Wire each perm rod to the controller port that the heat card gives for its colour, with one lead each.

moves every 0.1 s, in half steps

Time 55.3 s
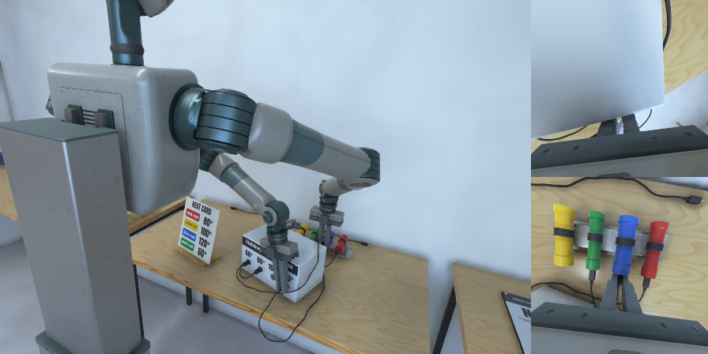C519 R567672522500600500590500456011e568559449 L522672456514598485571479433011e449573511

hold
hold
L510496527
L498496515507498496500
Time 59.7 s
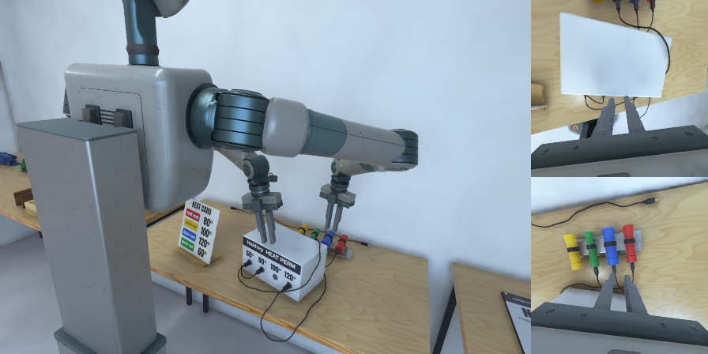C519 R575648520496600504574506432022e590544442 L512639477521597490588477457022e441555543

B546461500
B547460500
B545462500
B540466500
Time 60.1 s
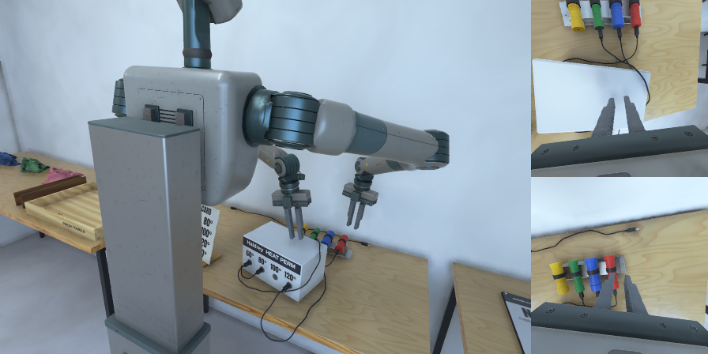C519 R600649531495600504573506432022e614544451 L537640487520598490588478457022e465555553

B533471500
B525478500
L493496497500500500500 B515487500
hold
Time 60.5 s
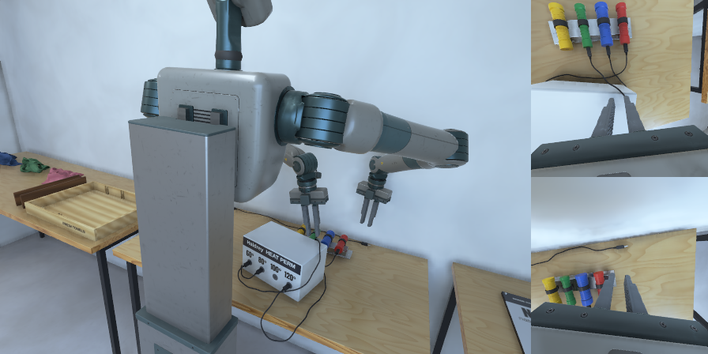C519 R613649536495600504573506432022e628544457 L550639493520598490588478457022e478555558

hold
hold
L497498499
hold
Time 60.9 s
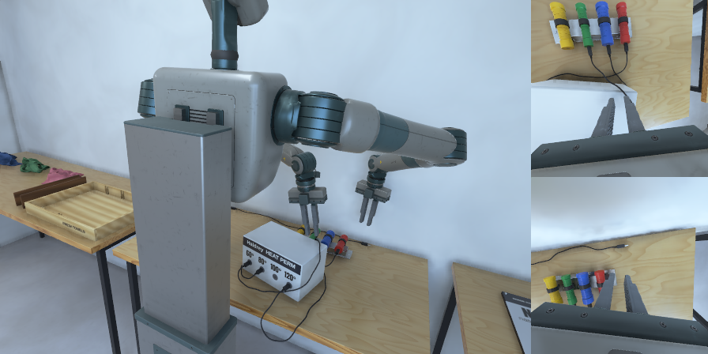C519 R612648536496600504574506433022e628544457 L549639492520597490588478457022e478554558

hold
hold
hold
hold
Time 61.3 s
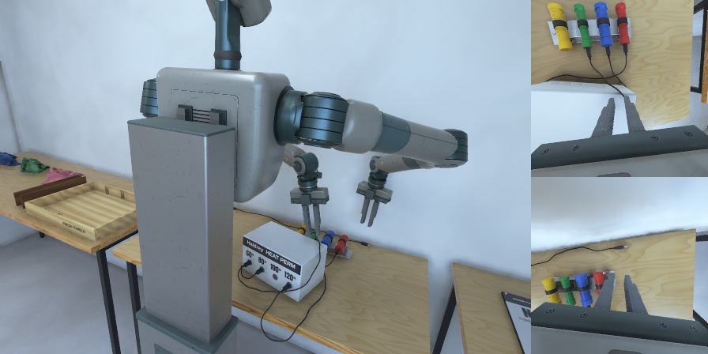C519 R613649536495600504573506432022e628544457 L550639493520598490588478457022e479555558

hold
hold
hold
R499506503501506502500 L474498535
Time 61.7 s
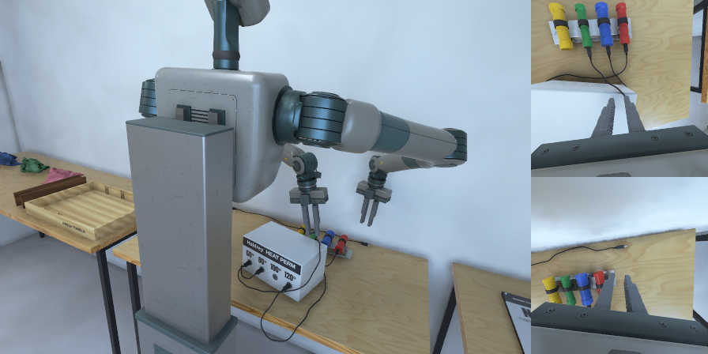C519 R613648536496600504574506432022e628544457 L550639493520598490588478457022e478555558

R500512504501514502500 L449498569
R500516507504522502500 L427498602500494500500
R497516511504528502500 L419498612499488498500
R499516510507532503500 L417500617499478498500
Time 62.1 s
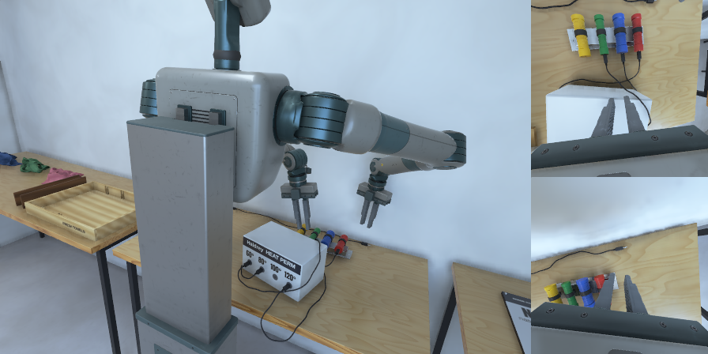C519 R613651537495600506566508425022e627546457 L541639507520597491589478460022e465552566

R503516508507534503500 L419502619499470498503
R504516507507534503500 L419504619499462498500
R503516508507534503500 L418504622501456497500
R501516509507534503500 L416506623501452497500e371490524
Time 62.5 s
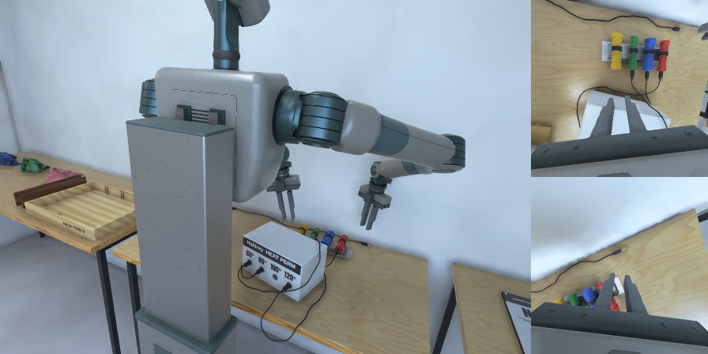C519 R614654539494599510550512414022e627548456 L528640527523597494595476478025e443551573

R501516509507534503500 L416508623501450497503
R503516508507536503500 L416510623501450497500
R503516508507536503500 L416512623501452497500
R503516508508536502500 L416514623501452497500
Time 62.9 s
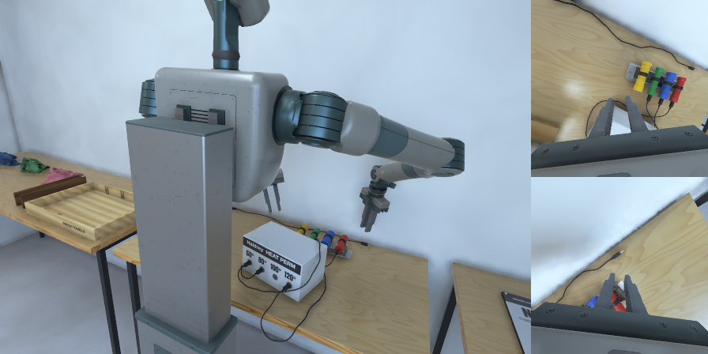C519 R615657540495599515532516406022e627551455 L514642547525597501597475505028e422550575

R503516508508534502500 L416516623502452499500
R505516508507534500500 L415522621502450499500
R505516508507534500500 L417526620502450499500e419500487
R505516508507534500500 L417532620502450496500e427504484
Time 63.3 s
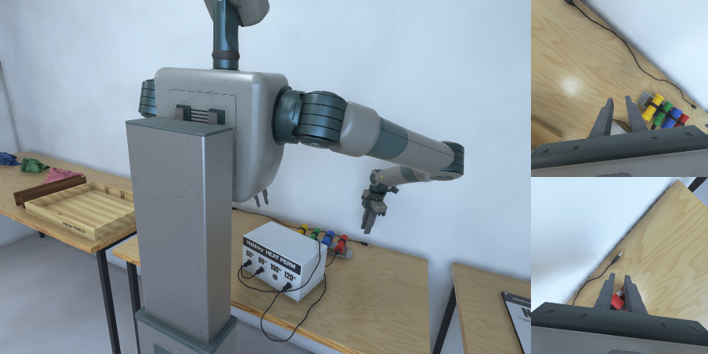C519 R616660542498598520512520403022e627553454 L501645567525597508591474532028e405550574

R506514510507534500500 L417536620502450496500e438506484
R507514512507534500500 L417540617503452498500
R507514512507536500503 L417542617503452498500
R507514512506536499500 L417542617503452498500
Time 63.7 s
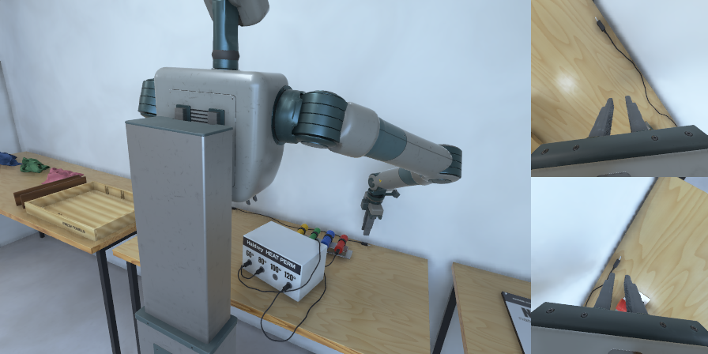C519 R617663544502597523493523403022e626556454 L487652587523596516578472555028e395551571

R507512512508536497504 L417542617503450498500
R508510514508534497500 L417542617503450498500
R507512512508534497500 L419544616503452498500
R508514509506532499500 L418544615503454498500e499518494
